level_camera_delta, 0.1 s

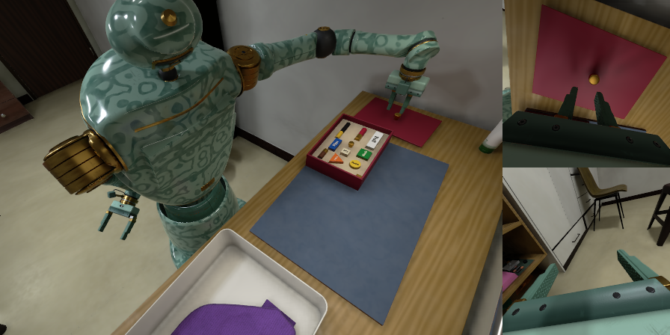R -639 870 471, -33 28 -90, -93 4 36, 110. L 468 564 746, -1 100 -1, 78 0 -63, 32. Base. Camera 1367, -7 74 66, 100 9 0

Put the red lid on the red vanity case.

R500500500 L519510508501500499500 B500500500
